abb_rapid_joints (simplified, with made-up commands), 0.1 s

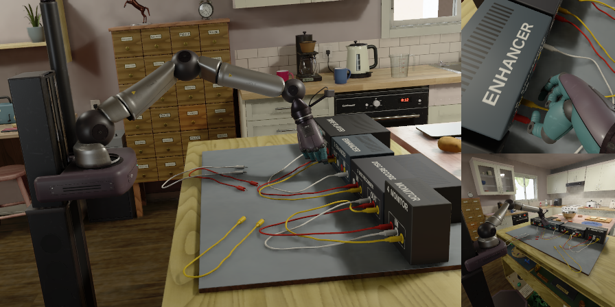R joints -27 64 -49 58 32 55 94, 757 34 58, 37 37 -85, -3 -91 -41, 11, tips 18 29 106, 18 66 107, 6 44 73, -10 41 64, -22 40 57. Torso joints 707. Base. Camera 419 -1499 547, 3 96 -28, 100 -5 -8
MoveAbsJ [-27.3,64.4,-48.8,57.7,32.2,55.2,94.2], v10, fine, tool0;
g_MoveTo 10.7;
Set_thumb [17.8,29.0,106.4];
Set_index [17.9,65.7,107.4];
Set_middle [6.0,43.7,73.1];
Set_ring [-9.8,40.5,63.9];
Set_little [-21.8,39.5,57.0];
Set_torso [707.1];
Set_base [0.0,0.0,0.0];

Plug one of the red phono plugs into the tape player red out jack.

MoveAbsJ [-36.6,61.0,-55.2,70.3,31.0,53.5,100.0], v600, fine, tool0;
g_MoveTo 11.2;
Set_thumb [17.7,28.7,106.4];
Set_index [17.9,66.0,107.3];
Set_middle [6.5,43.1,74.0];
Set_ring [-9.8,40.5,65.9];
Set_little [-21.4,39.6,58.2];
